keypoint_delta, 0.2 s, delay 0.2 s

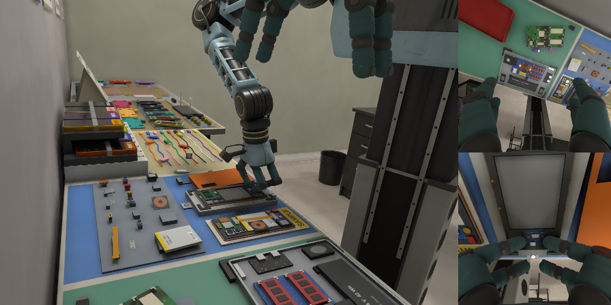R 99 340 726, 16 98 7, -41 0 91, 21, tips 19 -19 109, 19 19 109, -19 14 106, -19 -14 106. L 73 6 321, 0 100 0, -70 0 71, 112, tips 19 66 131, 19 -66 131, -19 -66 131, -19 66 131. Base. Camera 356, 2 32 95, 100 -7 0

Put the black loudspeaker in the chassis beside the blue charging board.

R498488500500501496498500505t500499500i500501500m500504502r500497501 L500500500500500500500500500 B500500500
